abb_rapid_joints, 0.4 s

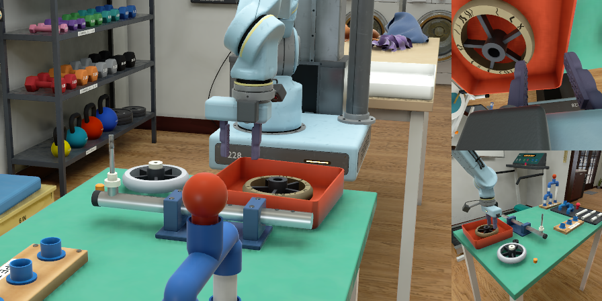R joints -18 33 -12 111 -1 44 -11, 526 74 868, 0 0 -100, -1 -100 0, 41. Torso joints 462. Camera 1704 362 1198, -93 -26 -26, -27 96 1
MoveAbsJ [-18.2,32.7,-12.2,111.2,-0.6,43.5,-11.2], vmax, fine, tool0;
g_MoveTo 41.1;
Set_torso [462.2];

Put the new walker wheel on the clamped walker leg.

MoveAbsJ [-7.2,30.6,-11.9,113.5,-1.5,43.1,-21.3], vmax, fine, tool0;
